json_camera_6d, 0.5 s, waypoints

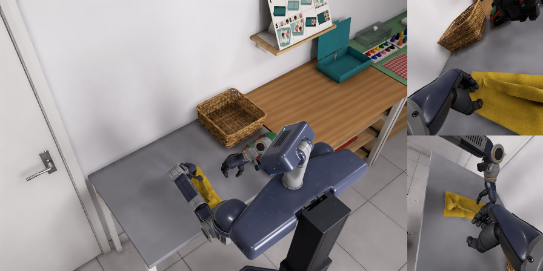R 139 192 1856, -9 69 72, -100 -4 -8, 34, tips 15 22 124, 21 71 125, 4 71 125, -12 72 122, -28 74 109. L -63 222 1933, 3 64 77, -33 73 -60, 25, tips 15 -27 124, 21 -67 125, 4 -67 126, -12 -68 121, -28 -69 109. Base. Camera 2389, 0 -69 -73
{"right": {"position": [0.139, 0.192, 1.856], "rotation": [0.028, 0.725, -0.688, -0.996, -0.040, -0.084], "gripper": 0.034, "thumb": [0.015, 0.022, 0.124], "index": [0.021, 0.071, 0.125], "middle": [0.004, 0.071, 0.125], "ring": [-0.012, 0.072, 0.122], "little": [-0.028, 0.074, 0.109]}, "left": {"position": [-0.063, 0.222, 1.933], "rotation": [0.943, 0.238, -0.234, -0.333, 0.728, -0.600], "gripper": 0.025, "thumb": [0.015, -0.027, 0.124], "index": [0.021, -0.067, 0.125], "middle": [0.004, -0.067, 0.126], "ring": [-0.012, -0.068, 0.121], "little": [-0.028, -0.069, 0.109]}, "base": [0.000, 0.000, 0.000]}

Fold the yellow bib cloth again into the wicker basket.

{"right": {"position": [0.140, 0.195, 1.854], "rotation": [0.029, 0.724, -0.689, -0.996, -0.038, -0.082], "gripper": 0.034, "thumb": [0.015, 0.022, 0.124], "index": [0.021, 0.071, 0.125], "middle": [0.004, 0.071, 0.125], "ring": [-0.012, 0.071, 0.122], "little": [-0.028, 0.074, 0.109]}, "left": {"position": [-0.065, 0.227, 1.939], "rotation": [0.943, 0.239, -0.231, -0.332, 0.731, -0.596], "gripper": 0.025, "thumb": [0.015, -0.027, 0.124], "index": [0.021, -0.067, 0.125], "middle": [0.004, -0.068, 0.125], "ring": [-0.012, -0.068, 0.121], "little": [-0.028, -0.069, 0.109]}, "base": [0.000, 0.000, 0.000]}
